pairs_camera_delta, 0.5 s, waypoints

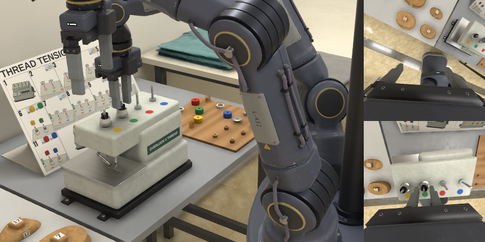R -142 -48 1435, 3 90 44, 60 -37 71, 27. L -154 -81 1051, 3 90 43, 28 -42 86, 110. Base. Camera 808, -3 -90 -43

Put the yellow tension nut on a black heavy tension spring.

R: position x=+20 y=-61 z=+46 rotation rx=-0.1 ry=-0.7 rz=+0.0 grip=+10 | L: position x=+0 y=+0 z=+0 rotation rx=+0.0 ry=+0.0 rz=+0.1 | base forward=+0 left=+1 turn_left=+0.0
